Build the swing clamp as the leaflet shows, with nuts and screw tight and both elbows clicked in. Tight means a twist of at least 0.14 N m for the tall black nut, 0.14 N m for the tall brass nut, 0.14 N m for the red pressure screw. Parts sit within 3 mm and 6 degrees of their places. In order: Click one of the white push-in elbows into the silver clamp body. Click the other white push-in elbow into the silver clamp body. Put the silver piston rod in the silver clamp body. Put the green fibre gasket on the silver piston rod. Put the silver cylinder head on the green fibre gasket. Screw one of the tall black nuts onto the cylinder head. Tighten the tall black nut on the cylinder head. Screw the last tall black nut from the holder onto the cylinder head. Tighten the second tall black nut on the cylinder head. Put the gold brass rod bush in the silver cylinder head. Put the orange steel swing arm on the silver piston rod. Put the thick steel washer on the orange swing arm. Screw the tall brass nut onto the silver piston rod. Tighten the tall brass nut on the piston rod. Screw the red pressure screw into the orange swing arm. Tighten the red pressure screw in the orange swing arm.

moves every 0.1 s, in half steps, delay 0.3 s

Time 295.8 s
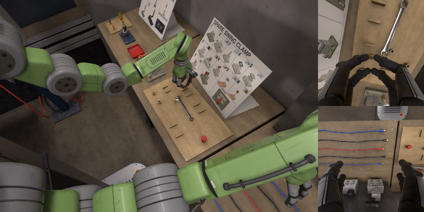C556 R557640279500600500453500588126t518426647i518574647m482574647r482426647e485601261 L502687404501600500424501435009t518513646i518487646m482493645r482507645e436627363

L416454587500474503500
L415452589499474502500
L415452589500474500500
L416452587502474501500
L418452585500474503500
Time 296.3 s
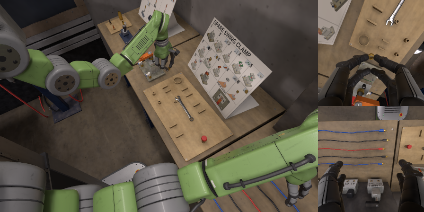C556 R557640279500600500453500588126t518426647i518574647m482574647r482426647e485601261 L480674428501600500443500418009t518513646i518487646m482493645r482507645e426627374

L420454582499476502500
L429470571500480500500
L442486558502482501500
L463508534502488501500
L483520515
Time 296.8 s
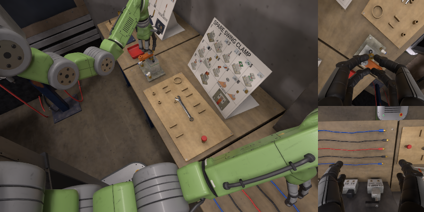C556 R557640279500600500453500588126t518426647i518574647m482574647r482426647e485601261 L459663450501600499461500408009t518513646i518487646m482493645r482507645e420621386

L496520502
L498510499
hold
hold
L498498496
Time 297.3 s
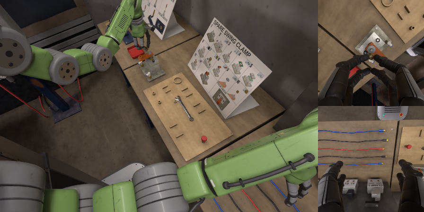C556 R557640279500600500453500588126t518426647i518574647m482574647r482426647e485601261 L455667455500600500466500406009t518513646i518487646m482493645r482507645e418621389

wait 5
L499498494
hold
hold
hold
L501498498
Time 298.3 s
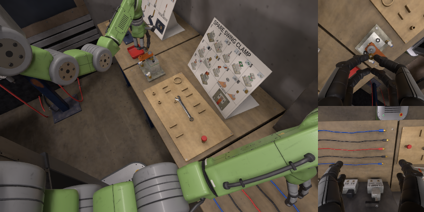C556 R557640279500600500453500588126t518426647i518574647m482574647r482426647e485601261 L455667455500600500466500406009t518513646i518487646m482493645r482507645e418621388

L502500497
L507502495
L505504494
L507502495
L507502495
L505504494
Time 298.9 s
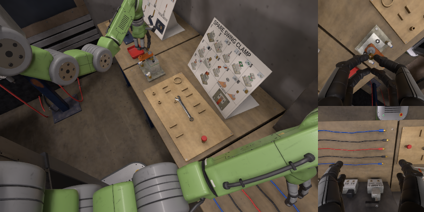C556 R557640279500600500453500588126t518426647i518574647m482574647r482426647e485601261 L456668454500600500466500406009t518513646i518487646m482493645r482507645e419621388

L501506496
L500508497
L498508499
L498508499
hold
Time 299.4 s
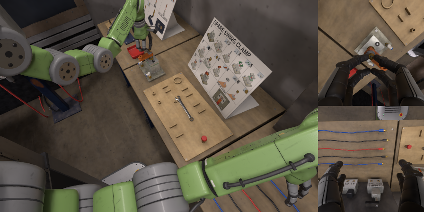C556 R557640279500600500453500588126t518426647i518574647m482574647r482426647e485601261 L457669453500600500466500406009t518513646i518487646m482493645r482507645e419621387

L498502496
hold
hold
Lt500498500i500503499
Lt500499500i500501500r500499500
Lt500501500i500499500m500499500r500501500
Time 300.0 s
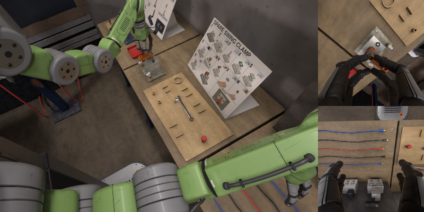C556 R557640279500600500453500588126t518426647i518574647m482574647r482426647e485601261 L457671454500600500466500406009t518513646i518487646m482493645r482507645e419622387

Lt500502500i500498500m500498500r500502500
Lt500503500i500498500m500497500r500503500
Li500498500m500497500r500503500
Lt500501500m500495501r500505501
Lm500495501r500505501
L500496497500498500500t500501500i500499500m500495501r500505501
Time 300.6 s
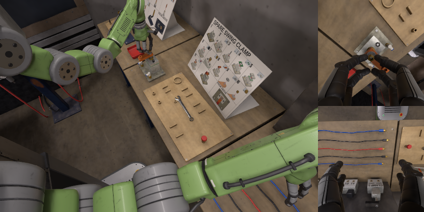C556 R557640279500600500453500588126t518426647i518574647m482574647r482426647e485601261 L457671453500600500466500406014t518515646i518485646m482491645r482510645e419622387

L498496496500494500500m500496501
L499498494500486500500t500496500i500504500m500502501r500498501
L498498493500474500500t500497499i500505498m500504499r500496499
L500498497500498500500t500499500i500501500m500501500r500499500
L501498506500558500500i500501500m500501500r500499500
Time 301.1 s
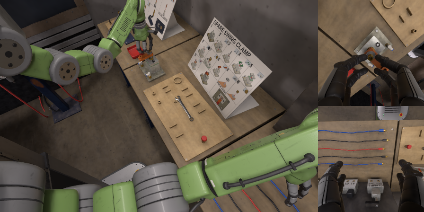C556 R557640279500600500453500588126t518426647i518574647m482574647r482426647e485601261 L457671453500600500471500404016t518516646i518484646m482484646r482515646e419622387

L506498512500606500500t500496499i500506498m500505498r500495498
L510498513500624500500t500492497i500512495m500511496r500489496
L514498511500626500500t500490496i500514494m500513495r500487495
L515496507501626498500
L517496501501626498500
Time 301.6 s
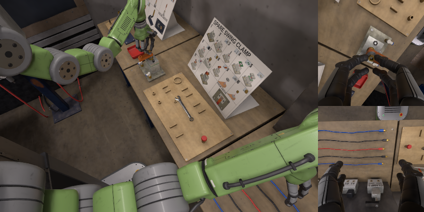C556 R557640279500600500453500588126t518426647i518574647m482574647r482426647e485601261 L458671455500600500434500425011t518514646i518487646m482489645r482510645e420621388

L518496496500626500500i500513495
L518496494500624500500
L516496490500626500500
L514496485501626498500
L511496483501626498500
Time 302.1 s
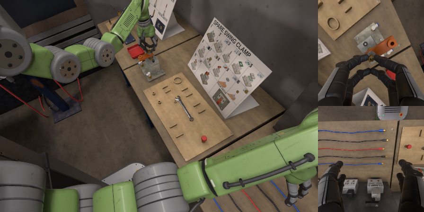C556 R557640279500600500453500588126t518426647i518574647m482574647r482426647e485601261 L463671456500600500403500526009t518513646i518488646m482494644r482506644e422616390

L508496481500624500500
L504496478500626500500
L500496477500626500500
L494496478500626500500
L490496480500626500500
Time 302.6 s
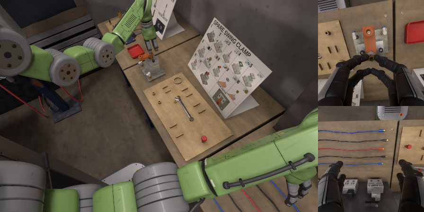C556 R557640279500600500453500588126t518426647i518574647m482574647r482426647e485601261 L466671453500600500480500598009t518513646i518488646m482494644r482506644e424615388

L486496482500626500500
L484496485500626500500
L481498488500626500500
L481496492500626500500
L480496497500626500500
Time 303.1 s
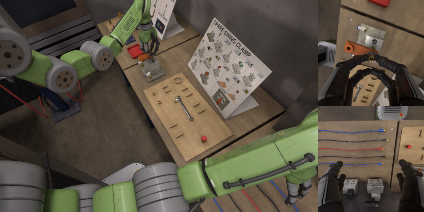C556 R557640279500600500453500588126t518426647i518574647m482574647r482426647e485601261 L464671448500600500579500561009t518513646i518488646m482494644r482506644e422615384

L480496502500626500500
L481496505501626498500
L485496506501606498500t500495499i500507498m500503499r500496499
Re504502501 L489496504502574501500t500500499i500501500m500501500r500499500e499480504
L498498499502516501500t500501500i500499500m500499500r500501500
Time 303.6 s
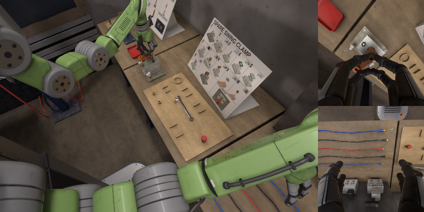C556 R557640279500600500453500588126t518426647i518574647m482574647r482426647e485601261 L460671448500600499590500455009t518513646i518488646m482494644r482506644e419613382

L506500492500444500500t500502500i500499500m500498500r500502500
L513500487500394500500t500502500i500499500
L516498490500376500500i500499500
L518498494500374500500t500499500i500499499m500499500
L518500496500374500500t500499500
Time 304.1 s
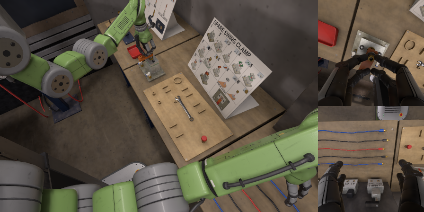C556 R557640279500600500453500588126t518426647i518574647m482574647r482426647e485601261 L459671448500600500582500443013t518515646i518486646m482492644r482508644e418611383

L517498501500374500500
L515498504500374500500
L513496510501374498500t500501500i500499500m500496501r500505501
L510498513501374498500i500499501m500494502r500507502
L508498516500374500500t500502501i500499501m500494502
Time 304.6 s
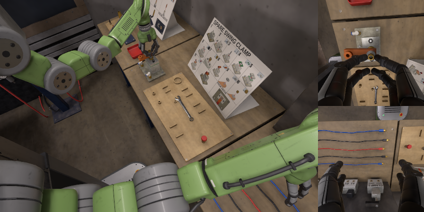C556 R557640279500600500453500588126t518426647i518574647m482574647r482426647e485601261 L464671448500600500588500548014t518515646i518485646m482491644r482508644e421614383

L502498517500376500500r500504501
L498498519500374500500
L494498518500374500500m500498501r500502501
L490496515500374500500
L486498512500374500500
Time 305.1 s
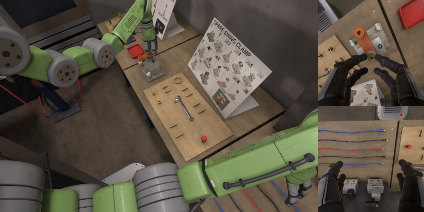C556 R557640279500600500453500588126t518426647i518574647m482574647r482426647e485601261 L466671452500600500496500600017t518517647i518483647m482485646r482515646e423614387

L483498509500374500500
L482498506500374500500
L480498502500374500500
L480498497500376500500
L479498494502374501500
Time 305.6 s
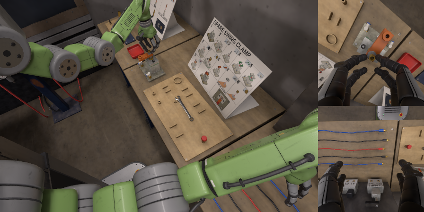C556 R557640279500600500453500588126t518426647i518574647m482574647r482426647e485601261 L463671456500600500408500540017t518517647i518483647m482483647r482517647e423615390

L480498490500374500500
L483498486500374500500
L485498483500374500500
L491498485500402500500
L495498491500448500500
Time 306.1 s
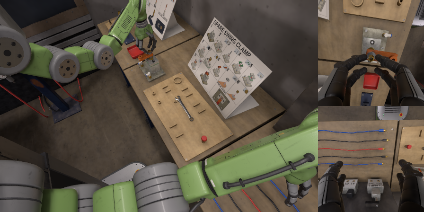C556 R557640279500600500453500588126t518426647i518574647m482574647r482426647e485601261 L459671455500600500423500436018t518517647i518483647m482483647r482517647e420619389

hold
hold
hold
L498498496500486500500t500495500i500505500m500505500r500495500
L498498496500480500500t500496498i500505498m500506498r500494498
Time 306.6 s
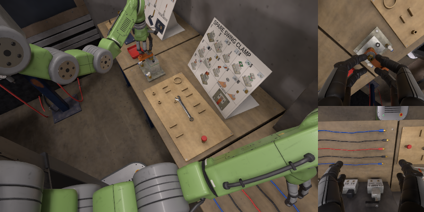C556 R557640279500600500453500588126t518426647i518574647m482574647r482426647e485601261 L457671453500600500470500405018t518517647i518483647m482483647r482517647e419622387

L500498500500526500500t500498500i500502500m500503500r500497500
L505496509500586500500t500498499i500502499m500503499r500497499
L509496515500620500500t500494498i500508497m500507497r500493497
L511498511500626500500t500490496i500514494m500513494r500487494
L514498508501626498500t500490496i500514495m500512495r500488495
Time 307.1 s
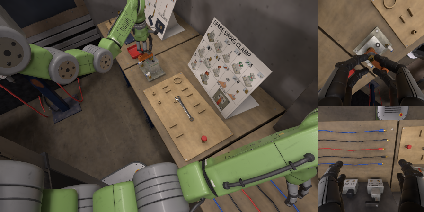C556 R557640279500600500453500588126t518426647i518574647m482574647r482426647e485601261 L457671453500600500462500408012t518514646i518486646m482488646r482512646e419621387

L516496505501624498500
L516496502500624500500i500511496
L517496498500626500500m500507497r500493497
L518498494500626500500t500492497i500510496m500506497r500494497
L517496488501626498500i500509496m500505498r500494498
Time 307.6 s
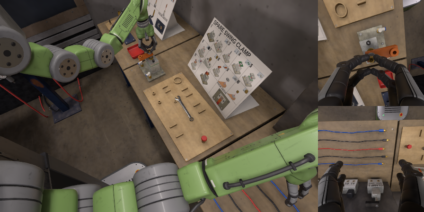C556 R557640279500600500453500588126t518426647i518574647m482574647r482426647e485601261 L461671456500600500400500493006t519512646i518489646m482494644r482506644e421617390

L514496483501626498500t500493497r500495498
L510498480500626500500i500508497m500504498r500496498
L508498481500626500500i500507497r500496498
L504496478500626500500t499494498m500503499
L499498476500626500500r500497499
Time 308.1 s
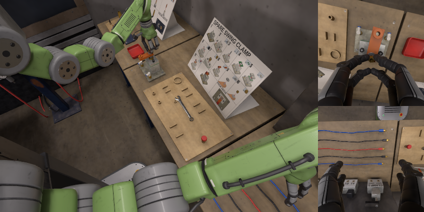C556 R557640279500600500453500588126t518426647i518574647m482574647r482426647e485601261 L465671454500600500450500586007t519512646i518489646m482494644r482506644e423615389

L494498478500626500500r500496499
L490498480500626500500
L488498480500626500500i501506498m500503499r500497499
L484498482500626500500t500495498i501506498m500502499r500498499
L481498485500624500500i501505498r500499499
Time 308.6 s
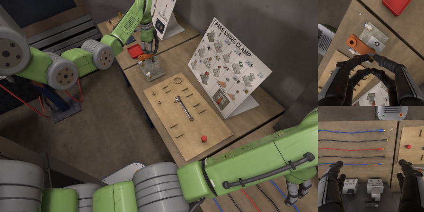C556 R557640279500600500453500588126t518426647i518574647m482574647r482426647e485601261 L465671450500600500555500583007t519512646i518489646m482493644r482506644e423615386

L480498490499624502500t500496498i501505498m500501499
L479498494499626502500m500501500r500499500
L480498500499626502500i501505498
L482498504498620499500
L486498505500592500500t500499499i500502499m500501499r500499499
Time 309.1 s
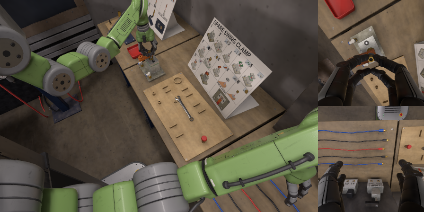C556 R557640279500600500453500588126t518426647i518574647m482574647r482426647e485601261 L461671448500600501599500488008t519512646i518488646m482493644r482507644e419615382

L490498500500550500500t500501500i500499500m500500499r500500499
L498498493500478500500t500501500i500498500m500499500r500502500
L507500488500414500500t500502500i500498500m500498500r500503500
L514500488500382500500t500502500i500498500m500497500r500503500
Re504502501 L517500491500374500500i500498500m500497500e513504503
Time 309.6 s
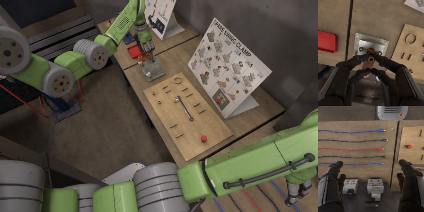C556 R557640279500600500453500588126t518426647i518574647m482574647r482426647e485601261 L458671449500600500569500428011t519514646i518486646m482492644r482508644e418612382

L518498496500374500500
L518498499500374500500r500501500
L518498504500374500500m500497501r500504501
L515498507500374500500m500496501
L511496511501374498500t499501500m500495501r500505501
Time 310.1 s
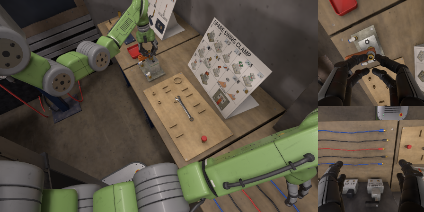C556 R557640279500600500453500588126t518426647i518574647m482574647r482426647e485601261 L462671447500600500599500516016t519516646i518484646m482489644r482510644e420614382

L509496515501374498500m500496501r500503501
L505498517500374500500r500503501
L499498517500374500500
L495498516500374500500m500499501
L492498517500374500500
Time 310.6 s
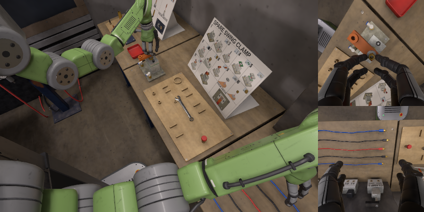C556 R557640279500600500453500588126t518426647i518574647m482574647r482426647e485601261 L466671450500600500529500596017t518517646i518484646m482484646r482515646e423615386

L489498514500374500500
L486498512500374500500
L483498509503374500500
L479498504502374501500
L478498498500374500500
